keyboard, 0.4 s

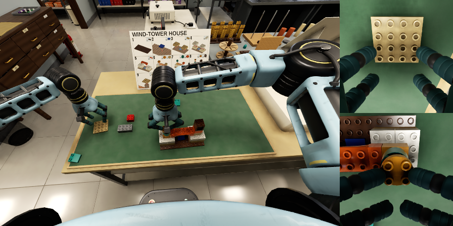R -16 440 255, -1 100 0, -99 -1 -10, 20, tips 19 -17 109, 19 19 110, -19 11 107, -19 -11 107. L -332 484 319, 1 100 0, -97 1 -24, 42, tips 19 29 131, 19 -29 131, -19 -29 131, -19 29 131. Base. Head -4 54. Camera 538, 0 81 59, 100 0 0

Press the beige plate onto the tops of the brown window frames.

R> d2 f1 w1 x15 L> d2
